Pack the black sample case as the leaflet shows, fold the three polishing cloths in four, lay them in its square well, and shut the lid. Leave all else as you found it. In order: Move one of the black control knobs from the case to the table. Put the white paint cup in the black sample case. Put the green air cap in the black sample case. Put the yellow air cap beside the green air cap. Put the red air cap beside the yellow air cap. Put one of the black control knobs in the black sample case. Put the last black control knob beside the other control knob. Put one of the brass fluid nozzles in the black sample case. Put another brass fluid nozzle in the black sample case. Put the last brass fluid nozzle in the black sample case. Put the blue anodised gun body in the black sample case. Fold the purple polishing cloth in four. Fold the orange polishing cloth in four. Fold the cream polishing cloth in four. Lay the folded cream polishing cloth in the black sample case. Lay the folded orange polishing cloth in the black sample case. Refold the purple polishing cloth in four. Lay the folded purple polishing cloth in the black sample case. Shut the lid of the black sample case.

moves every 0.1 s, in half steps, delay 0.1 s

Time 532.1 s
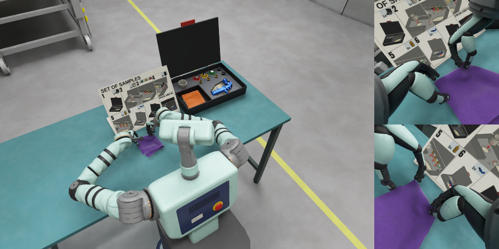C548 R446788489491597478432510572001t513533603i518546605m503547604e538764478 L428784476530594517536506407045t513489604i518432606m503432605e384753383

L495492523492516515500t500496500i500505500m500505500
L494494521492516515500t500496500i500505500m500505500
L497498516494510513500t500499500i500501500m500501500
L499506509t500495499i500504499m500502499
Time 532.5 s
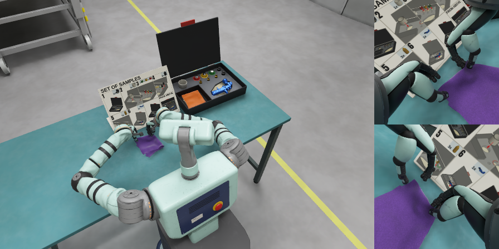C548 R446788489491597478432510572001t513533603i518546605m503547604e538764478 L426784481520598507523502403034t513484605i518438606m503438605e386749390

L499512503t500499500i500501500m500501500
L500512500t500496499i500504499m500502499
L501508497t500490498i500508498m500504499
L501506497t499500500i500499500m500501500
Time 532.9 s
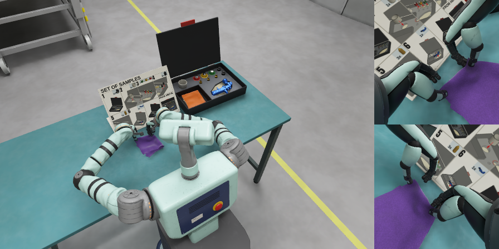C548 R446788489491597478432510572001t513533603i518546605m503547604e538764478 L426786483518598506522502402029t513482604i518440605m504439605e387749392

Lt500503501m500499501
hold
hold
L505498496t500501500
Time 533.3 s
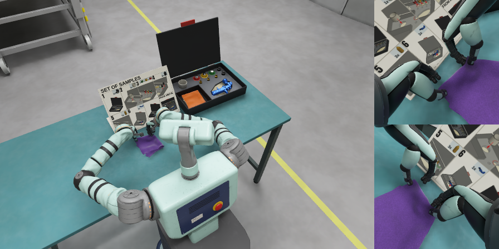C548 R446788489491597478432510572001t513533603i518546605m503547604e538764478 L426788483518598506522502402027t513480604i518441605m504440605e387750391

L508500493
L506498494
hold
hold
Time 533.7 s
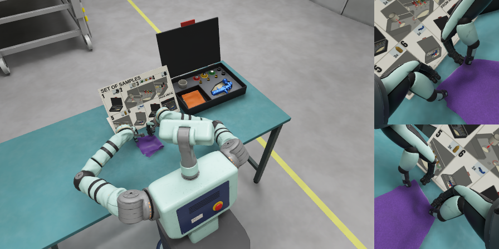C548 R446788489491597478432510572001t513533603i518546605m503547604e538764478 L427788482518598506522502402029t513481604i518440605m504440605e387750391

hold
L501498497
L501502497
L502504499
L504504499
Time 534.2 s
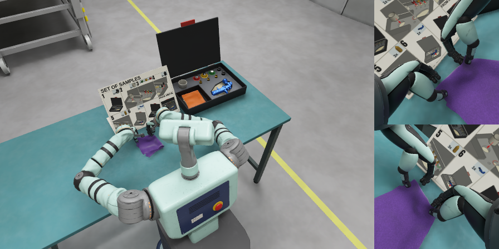C548 R446788489491597478432510572001t513533603i518546605m503547604e538764478 L427789482518598506522502402029t513481604i518440605m504440605e387751391

L504504499
L502504499
L501506497
L503506497
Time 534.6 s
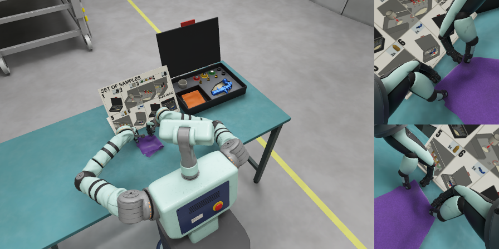C548 R446788489491597478432510572001t513533603i518546605m503547604e538764478 L427790482518598506522502402029t513481604i518440605m504440605e388752391

hold
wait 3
L501506497
hold
L503504495t500495500i500503500m500502500
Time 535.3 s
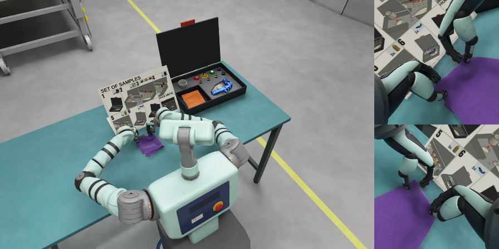C548 R446788489491597478432510572001t513533603i518546605m503547604e538764478 L427790482518598506522502402029t513481604i518440605m504440605e388752391

Lt501490498i500506499m500503499
L503504495t501484496i500510498m500506499
L502504493
Lt501488497i500508498m500506500
